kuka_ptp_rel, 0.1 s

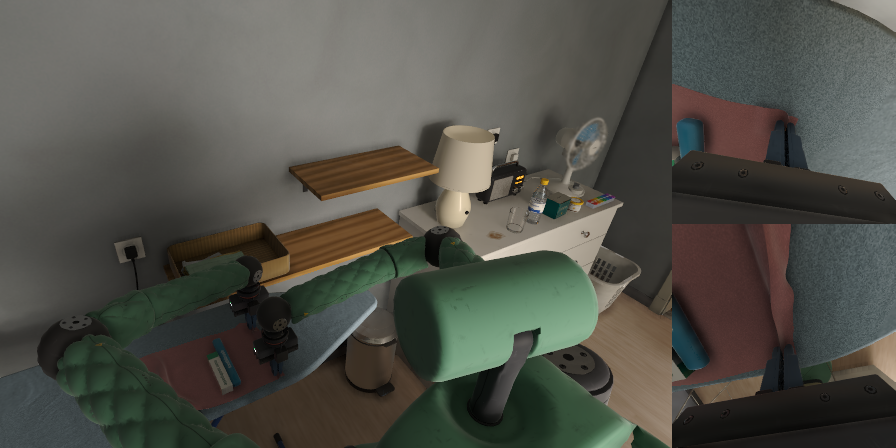R joints 81 26 -99 112 -102 81 87, 634 47 -7, 0 0 -100, 1 -100 0, 3. L joints 89 27 -106 90 88 -73 -117, 830 46 -7, 0 0 -100, 0 -100 0, 2. Torso joints 724. Base. Camera -119 344 975, 72 -45 -53, -50 -86 4

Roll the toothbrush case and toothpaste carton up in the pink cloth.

R: PTP_REL {A1 0.20, A2 0.01, A3 0.18, A4 0.25, A5 0.21, A6 0.22, A7 0.17}
R: GRIP(0.0)
L: PTP_REL {A1 0.23, A2 0.19, A3 0.17, A4 0.27, A5 0.11, A6 -0.26, A7 0.04}
L: GRIP(0.0)
